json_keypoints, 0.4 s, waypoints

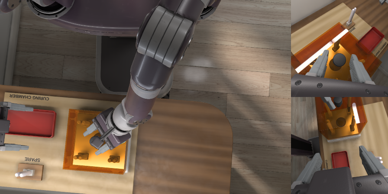R 409 -269 240, 5 58 -81, 100 -8 0, 94. L 443 -79 203, 36 -54 -76, -83 -55 0, 52. Base. Camera 433 64 1288, -11 0 -99, -1 100 0
{"right": {"points": [403.3, -338.2, 337.1, 352.1, -264.2, 239.4, 465.8, -272.9, 239.7]}, "left": {"points": [399.4, -14.1, 294.1, 412.9, -99.2, 203.2, 472.9, -59.5, 203.4]}, "base": [0.0, 0.0, 0.000]}

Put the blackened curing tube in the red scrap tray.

{"right": {"points": [403.1, -338.8, 336.3, 351.9, -264.8, 238.6, 465.5, -273.4, 238.9]}, "left": {"points": [401.6, -16.4, 290.5, 414.8, -101.0, 199.0, 475.0, -61.7, 199.7]}, "base": [0.6, -0.6, 0.001]}
